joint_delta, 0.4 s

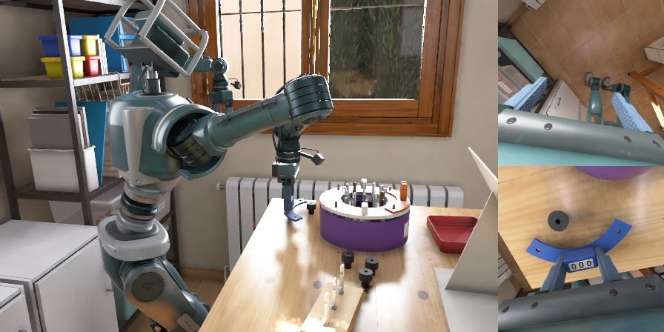R joints -50 126 45 134 -80 69 110, 323 -226 36, -2 -2 -100, -66 -75 3, 47. L joints -20 124 31 111 122 -85 35, 385 325 186, 0 0 -100, 0 -100 0, 110. Torso joints 391. Base. Camera -310 -1176 465, 46 85 -27, 88 -48 -3

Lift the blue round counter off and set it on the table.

R507523458500484456507491 L500499500500500500500500 B500500500
